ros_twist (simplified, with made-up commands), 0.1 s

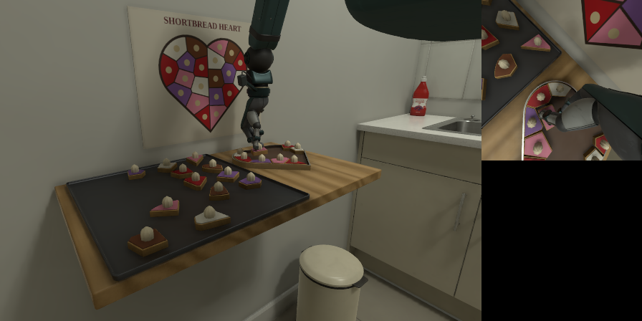R 514 -168 46, -60 7 -80, 79 -9 -60, 0, tips 47 37 121, 20 43 118, 5 40 64. Base. Camera 26 406 234, 68 -68 -30, -71 -71 -1

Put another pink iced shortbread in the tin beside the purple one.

twist: {linear: {x: 0.005, y: 0.004, z: -0.043}, angular: {x: 0.00, y: 0.01, z: -0.04}}
gripper: {position: 0.000}
thumb: {thumb_x: 0.000, thumb_y: 0.000, thumb_z: 0.000}
index: {index_x: 0.000, index_y: 0.000, index_z: 0.000}
middle: {middle_x: 0.000, middle_y: 0.000, middle_z: 0.000}
cmd_vel: {linear: {x: 0.000, y: 0.000}, angular: {z: 0.00}}
